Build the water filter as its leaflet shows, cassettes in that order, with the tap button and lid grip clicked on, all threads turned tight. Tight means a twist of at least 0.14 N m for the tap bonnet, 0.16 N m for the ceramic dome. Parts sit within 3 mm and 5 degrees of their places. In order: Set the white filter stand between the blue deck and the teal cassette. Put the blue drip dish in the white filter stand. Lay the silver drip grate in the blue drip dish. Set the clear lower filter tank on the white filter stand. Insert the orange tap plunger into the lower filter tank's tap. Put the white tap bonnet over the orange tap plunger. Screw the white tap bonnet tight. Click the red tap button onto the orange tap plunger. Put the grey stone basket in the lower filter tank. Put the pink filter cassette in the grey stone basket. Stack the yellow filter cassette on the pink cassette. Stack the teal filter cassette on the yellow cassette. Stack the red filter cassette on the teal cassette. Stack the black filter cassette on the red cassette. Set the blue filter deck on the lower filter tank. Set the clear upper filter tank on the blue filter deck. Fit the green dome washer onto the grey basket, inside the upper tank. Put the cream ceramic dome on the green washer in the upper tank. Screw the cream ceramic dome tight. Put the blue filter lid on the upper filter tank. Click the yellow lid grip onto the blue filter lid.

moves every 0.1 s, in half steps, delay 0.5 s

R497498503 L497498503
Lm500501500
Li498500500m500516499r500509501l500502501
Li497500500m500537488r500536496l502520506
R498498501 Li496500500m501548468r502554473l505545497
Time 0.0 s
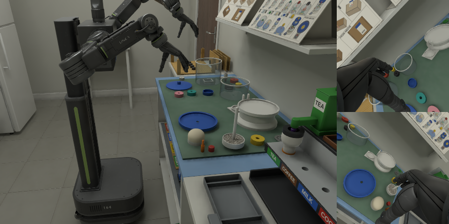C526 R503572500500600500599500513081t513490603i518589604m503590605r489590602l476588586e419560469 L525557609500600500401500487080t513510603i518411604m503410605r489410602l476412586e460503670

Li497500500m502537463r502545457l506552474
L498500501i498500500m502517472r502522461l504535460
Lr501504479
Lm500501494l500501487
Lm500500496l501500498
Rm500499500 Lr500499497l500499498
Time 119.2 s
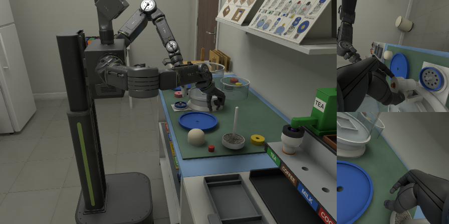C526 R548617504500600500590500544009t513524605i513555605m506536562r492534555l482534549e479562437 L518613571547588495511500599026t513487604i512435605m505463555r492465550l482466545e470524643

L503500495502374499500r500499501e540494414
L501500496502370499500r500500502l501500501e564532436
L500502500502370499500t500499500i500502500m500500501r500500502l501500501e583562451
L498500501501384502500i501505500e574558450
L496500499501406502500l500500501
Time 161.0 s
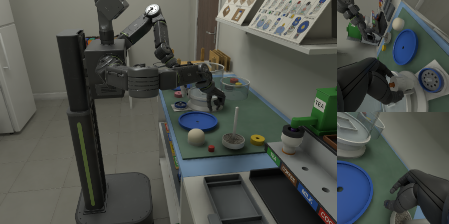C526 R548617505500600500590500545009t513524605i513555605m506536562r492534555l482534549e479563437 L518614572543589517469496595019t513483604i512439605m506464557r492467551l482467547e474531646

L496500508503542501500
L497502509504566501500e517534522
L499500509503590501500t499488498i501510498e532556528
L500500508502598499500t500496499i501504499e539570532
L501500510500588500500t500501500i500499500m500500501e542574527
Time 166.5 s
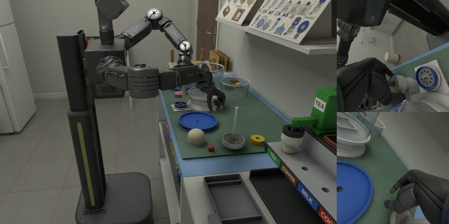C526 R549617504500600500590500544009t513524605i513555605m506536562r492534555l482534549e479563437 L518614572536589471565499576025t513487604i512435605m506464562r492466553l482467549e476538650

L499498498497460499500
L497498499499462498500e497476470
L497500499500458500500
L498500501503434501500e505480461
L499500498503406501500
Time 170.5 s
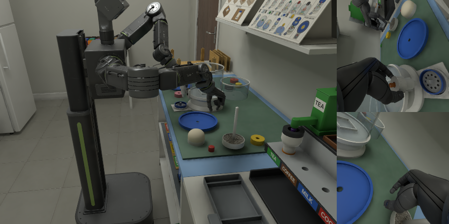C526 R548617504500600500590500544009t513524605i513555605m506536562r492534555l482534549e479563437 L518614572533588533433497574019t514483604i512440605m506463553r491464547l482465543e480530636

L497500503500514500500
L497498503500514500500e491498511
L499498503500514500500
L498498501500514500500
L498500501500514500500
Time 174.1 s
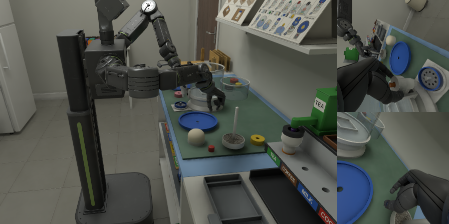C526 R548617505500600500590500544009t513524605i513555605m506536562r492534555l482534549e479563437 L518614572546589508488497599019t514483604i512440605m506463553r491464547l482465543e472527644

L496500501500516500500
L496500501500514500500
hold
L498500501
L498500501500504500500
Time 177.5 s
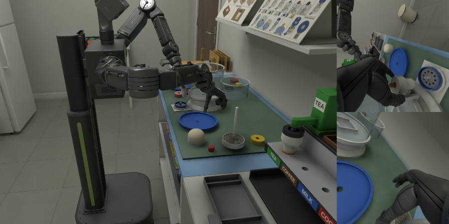C526 R548617504500600500590500544081t512490603i519589604m505587605r492534555l482534549e479563437 L518613572546589501503497600030t513490604i513431605m505464562r491466555l482467550e470523640

R486526450484484490500t500510500i500488500m500488500 L484468509499484504500e473488515
R485528444482484489500t500511500i500495500m500489500 L480476517500478506500e478512543
R483536432479480486500t500507500i500495500m500495500 L470478526499470511500e476528564
R481544418473476481500t500505500m500496500 L463476537498462513500e467536577
R477550407471472480500t500501500 L459472549497456516500e457538583
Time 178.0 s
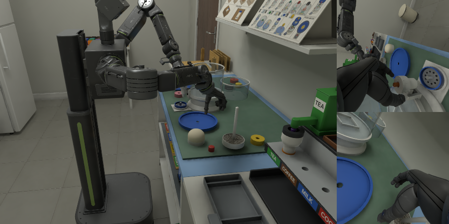C526 R548619501503600496588500548060t513503605i520574605m505577605r492534555l482533550e477564435 L518610572547588501502498600030t513490604i513431605m505464562r491466555l482467550e467519638

R476552403470472478500t501506499i500496500m500496499r500500498l500500499 L459468563495456516500e443550593
R476548409474472479500t500501500i500499500m500499500r500500499l500501500 L463468589493462519500e427580615
R479542421477476480500r500500501l500501500 L468470613492472521500e413616630
R482534434480480483500r500500501l500500501 L476478631492480521500e408648627
R486526450483484486500i500501500m500501500e455518491 L483488641491484519500e404660609
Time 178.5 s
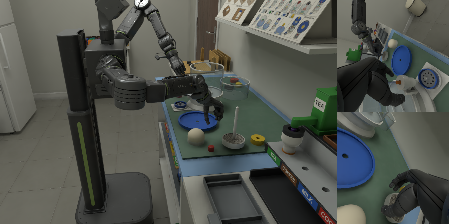C526 R545626486514597483580499560042t512512605i520566605m505566605r492534555l482533550e466571429 L513605577540591509481498598030t513490604i513431605m505464562r491466555l482467550e461523650

R490516468e474506496 L493498645493480517500e410654582
R495508483 L499508645492472515500e413632556
L502516642494462514500
R499500498499500498500 L507522636493456513500
L509526631495452510500
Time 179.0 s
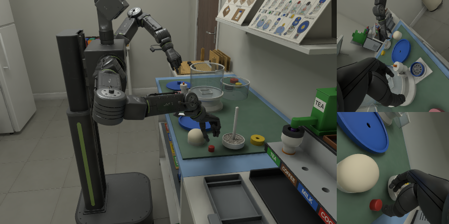C526 R542634471530591472569500572039t513513605i520565605m505565605r492534556l482533550e452579426 L507600598526596511462499592030t513490604i513431605m505464562r491466555l482467550e445545674

L514528626495450510500
L519532622492450509500
R498498501 L527534619492450509500
L535538619490452509500
L541542617490454507500
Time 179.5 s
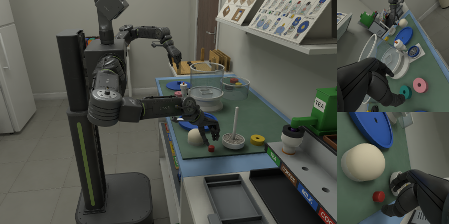C526 R541636468533590470567500574040t513513605i520565605m505565605r492534556l482533550e451579425 L508602625514599510442500581030t513490604i513431605m505464562r491466555l482467550e429567682

L542542608490458507500
L540540594489464505500
L534536575491472505500
L528530556494480502500
L520520536498486501500
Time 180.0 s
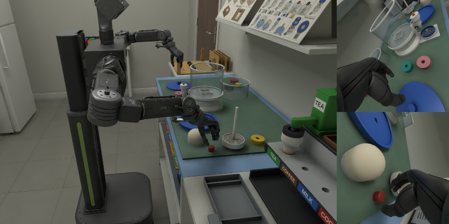C526 R541636468533590470568500574040t513513605i520565605m505565605r492534556l482533550e451579425 L513609648504600506419500558030t513490604i513431605m505464562r491466555l482467550e424573683

hold
hold
hold
hold
hold
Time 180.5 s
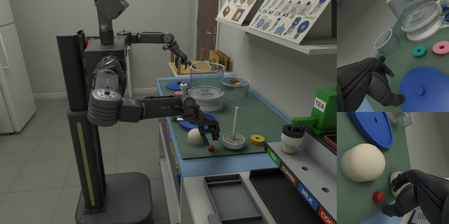C526 R541636468533590470568500574040t513513605i520565605m505565605r492534556l482533550e451579425 L520616662500600500409500542030t513490604i513431605m505464562r491466555l482467550e426572683

hold
L497498499
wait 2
R499516498
R499532496
R499542496 L499500498
R497538499t500503500i500497500m500497500
R497528499t500509500i500492500m500492500
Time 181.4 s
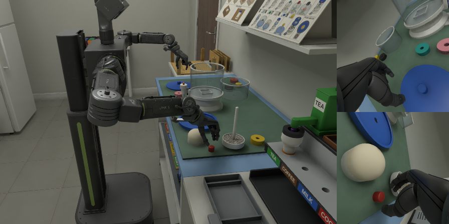C526 R541636468533590470568500574040t513513605i520565605m505565605r492534556l482533550e451579425 L521617663500600501409500541030t513490604i513431605m505464562r491466555l482467550e426572683

R498516501t500512500i500488500m500488500
Rt500512500i500488500m500488500
Rt500502500i500499500m500499500
Rt501507498i499498499m500499499r500500499l500500499
Rt502514495i499495498m500496497r500500497l500500498
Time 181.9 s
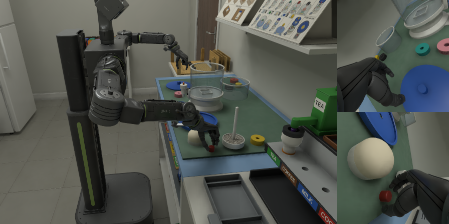C526 R541642468533590470568500574034t513516605i520562605m505563605r492534556l482533550e452579426 L521617662500600501409500541030t513490604i513431605m505464562r491466555l482467550e427572683

Rt502516495i499492498m500493497l501500498
Rt502514495l501500498
R498496501t502514495i498490497m499492497r500500498l501500498
R496478501503498501500r500500498
R495454506503496501500t502514496r500500498l500500498
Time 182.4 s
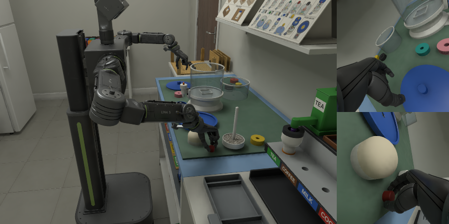C526 R541643468533590470568500574019t512524604i520556605m505556605r492534555l482533550e453579426 L521617662500600501409500541030t513490604i513431605m505464562r491466555l482467550e427572683

R491432526503490501500
R486418550500484500500t501515496i499491498m500494498r500500498l500500498
R478414578500476500500
R473416601500472500500 L498498501
R467420617500468500500r500501498l500501498
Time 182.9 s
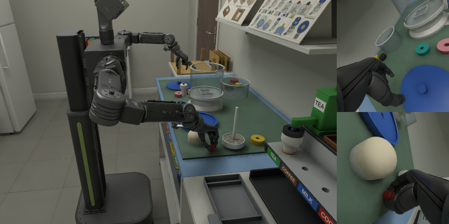C526 R541641468532590471567500574018t513524604i519555605m505554604r492534551l483533547e452579426 L521617662500600501409500541030t513490604i513431605m505464562r491466555l482467550e427572683

R466424626500468500500
R465430630500468500500
R465434630500468500500
R464438633500468500500
R464438633502468499500r500501499l500501499e591450543
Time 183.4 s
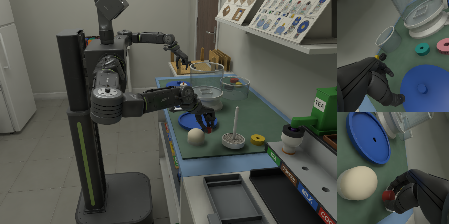C526 R538625483536590476555500583018t512524604i520555605m505554605r492534549l482533545e454577426 L521617662500600501409500541030t513490604i513431605m505464562r491466555l482467550e427572683

R464442635502468499500e593440549
R464442635502468499500
R463446635501468502500
R463450637501468502500
R463456637502468499500
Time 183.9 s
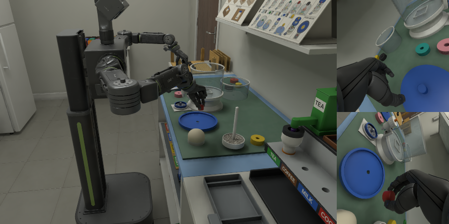C526 R532612510541590484536500593018t512524604i520555605m505554605r492534548l482534543e469570431 L521617663500600501409500541030t513490604i513431605m505464562r491466555l482467550e427572683

R462462640502468499500e586442601
R462472642502468499500e581448611
R462482640502468499500e575456619
R465498630502470499500
R471512614502474499500
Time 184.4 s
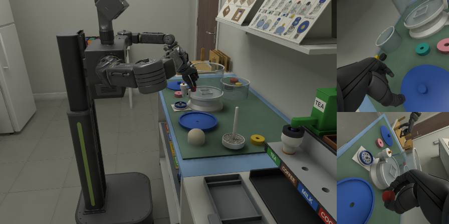C526 R526601537543590493516501599018t512524604i520555605m505554605r492535547l482535542e488557444 L521617663500600501409500541030t513490604i513431605m505464562r491466555l482467550e427572683

R478528584503478501500
R484538557503484501500
R491530530502488499500
R495518512502494499500
hold
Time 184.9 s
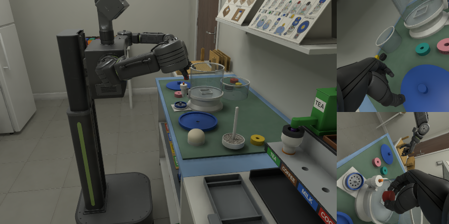C526 R519598564543590502495501600018t512524604i520555605m505554605r492535547l482535542e503549466 L521617663500600501409500541030t513490604i513431605m505464562r491466555l482467550e426572683

R497502499
hold
hold
hold
hold
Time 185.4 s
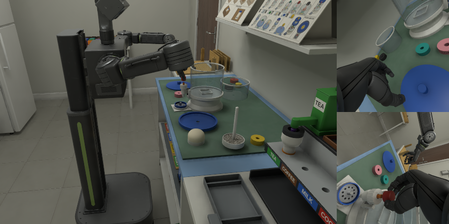C526 R518603572543590506487500599018t512524604i520555605m505554605r492535547l482535542e507552473 L521617663500600501409500541030t513490604i513431605m505464562r491466555l482467550e426572683

hold
R499498496
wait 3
R499502498
R499506498499500498500
R499510498
R499512498
R499512498499500498500
R499512498
R499512498
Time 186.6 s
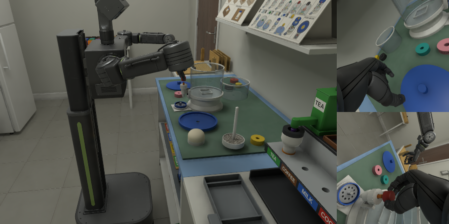C526 R518604572543590506487500599018t512524604i520555605m505554605r492535547l482535542e507552473 L521617663500600501409500541030t513490604i513431605m505464562r491466555l482467550e426572683

R499514498
R497514499
R497514497
R497510497
hold
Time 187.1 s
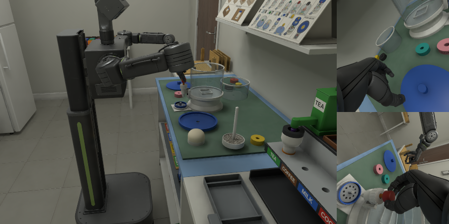C526 R518606572544590505487500599018t512524604i520555605m505554605r492535547l482535542e508553473 L521617663500600501409500541030t513490604i513431605m505464562r491466555l482467550e426572683

hold
hold
R499502498t502518494i499489496m500493498r499501500
R502502499t504526490i498485494m500489496
R504502499t504527489i498484494
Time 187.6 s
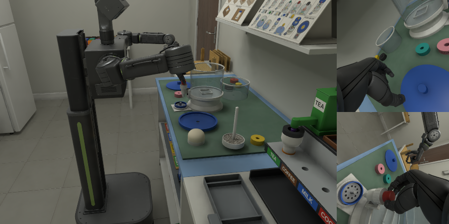C526 R518609572544590505487500599018t512524604i520555605m505554605r492535547l482535542e509555473 L521617663500600501409500541030t513490604i513431605m505464562r491466555l482467550e426572683

R506504498t504528488m500488495
R506508498
R506512498
R506514498e502502506
R508516498
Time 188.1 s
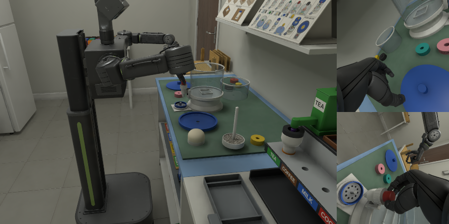C526 R518609572544590505487500599017t511524604i520554605m505554605r491536547l482535542e509555473 L521617663500600501409500541030t513490604i513431605m505464562r491466555l482467550e426572683

R508518500
R510520499t506528488
R510522499
R512524498t506529488i498487496m499488495
R514528498
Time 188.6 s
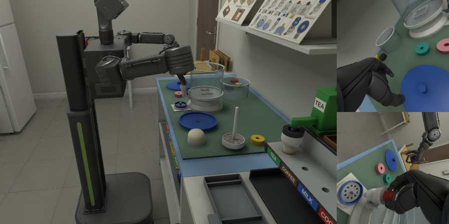C526 R518609572544590505487500599017t511525604i520554605m505554605r491536547l482535542e509555474 L520617663500600501409500541030t513490604i513431605m505464562r491466555l482467550e427572683

R504500499500500500500
R503500497
hold
hold
hold
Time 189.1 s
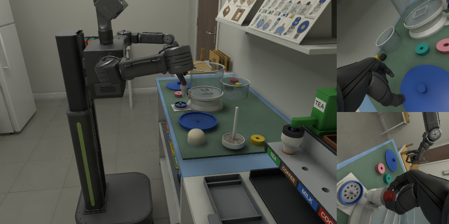C526 R518610572544590506487500599017t510524604i520553604m505553604r491536547l482535542e509556474 L520616663501600501409500541030t513490604i513431605m505464562r491466555l482467550e427572683

hold
R501500496
R499498496498500501500
Ri497485495m500487495
hold
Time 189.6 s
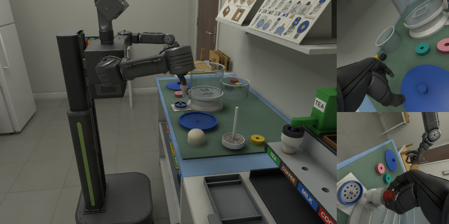C526 R519610572544590506487500599017t511524604i521554605m504553604r491536547l482535542e509555474 L521617663500600501409500541030t513490604i513431605m505464562r491466555l482467550e427572683

hold
hold
R499498498t502516495i499491498m501493497
Rt500502500i500499500m500499500
Rt500499500i500501500m500501500
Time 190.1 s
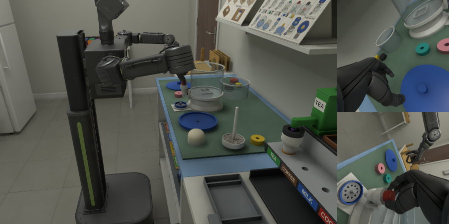C526 R519609572544590505487500599017t511525604i520554605m504553605r491536547l482535542e509555474 L521617663500600501409500541030t513490604i513431605m505464562r491466555l482467550e427572683

Rt500499500i500502500m499501500
Rt500499500i500502500m500502500
Rt500498500i500502500m500502500
Rt500492500i500507500m500508500r500500501l500500502
Rt501494500m501507500r500498505l500499502
